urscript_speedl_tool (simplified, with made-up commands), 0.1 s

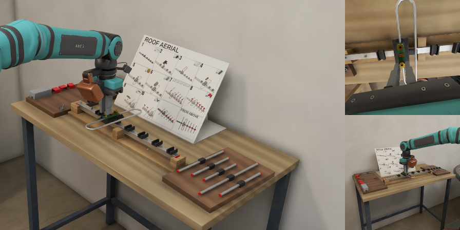R -176 638 1369, 0 100 0, 81 0 -58, 15. Camera 731, 3 42 91, 100 -8 0

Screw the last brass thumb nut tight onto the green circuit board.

speedl(in_tool([0.002, 0.000, 0.019, 0.00, 0.00, 0.00]), a=5)
rq_move(240)
